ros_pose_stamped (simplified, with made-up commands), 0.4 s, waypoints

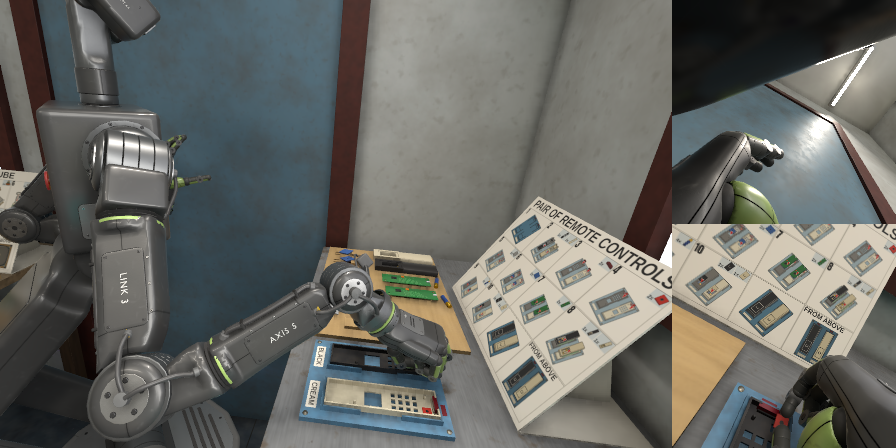R 400 -541 19, 26 -2 -97, 71 -67 20, 1, tips 18 34 107, 19 56 108, 6 44 68, -10 41 61, -21 40 55. L 218 147 264, 84 -24 49, 44 -24 -86, 96, tips 15 12 123, 21 -106 124, 4 -106 125, -13 -107 122, -28 -104 102. Base. Camera -18 -821 435, 56 76 -33, 81 -58 8
right_pose: {position: {x: 0.3998, y: -0.5407, z: 0.0194}, orientation: {x: 0.907, y: 0.400, z: 0.117, w: 0.060}}
right_gripper: {position: 0.0014}
right_thumb: {thumb_x: 0.0176, thumb_y: 0.0336, thumb_z: 0.1067}
right_index: {index_x: 0.0185, index_y: 0.0564, index_z: 0.1081}
right_middle: {middle_x: 0.0065, middle_y: 0.0436, middle_z: 0.0684}
right_ring: {ring_x: -0.0097, ring_y: 0.0408, ring_z: 0.0610}
right_little: {little_x: -0.0212, little_y: 0.0402, little_z: 0.0552}
left_pose: {position: {x: 0.2179, y: 0.1475, z: 0.2637}, orientation: {x: -0.325, y: 0.384, z: -0.717, w: 0.483}}
left_gripper: {position: 0.0960}
left_thumb: {thumb_x: 0.0150, thumb_y: 0.0120, thumb_z: 0.1231}
left_index: {index_x: 0.0211, index_y: -0.1057, index_z: 0.1242}
left_middle: {middle_x: 0.0040, middle_y: -0.1062, middle_z: 0.1253}
left_ring: {ring_x: -0.0125, ring_y: -0.1069, ring_z: 0.1216}
left_little: {little_x: -0.0282, little_y: -0.1044, little_z: 0.1022}
base: {forward: 0.0000, left: 0.0000, turn_left: 0.000}

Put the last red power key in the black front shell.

right_pose: {position: {x: 0.3993, y: -0.5400, z: 0.0179}, orientation: {x: 0.908, y: 0.397, z: 0.114, w: 0.062}}
right_gripper: {position: 0.0000}
right_thumb: {thumb_x: 0.0183, thumb_y: 0.0358, thumb_z: 0.1048}
right_index: {index_x: 0.0195, index_y: 0.0534, index_z: 0.1069}
right_middle: {middle_x: 0.0064, middle_y: 0.0437, middle_z: 0.0690}
right_ring: {ring_x: -0.0098, ring_y: 0.0410, ring_z: 0.0616}
right_little: {little_x: -0.0209, little_y: 0.0402, little_z: 0.0552}
left_pose: {position: {x: 0.2177, y: 0.1474, z: 0.2637}, orientation: {x: -0.326, y: 0.383, z: -0.717, w: 0.483}}
left_index: {index_x: 0.0211, index_y: -0.1056, index_z: 0.1242}
left_ring: {ring_x: -0.0126, ring_y: -0.1069, ring_z: 0.1215}
base: {forward: 0.0000, left: -0.0001, turn_left: 0.000}
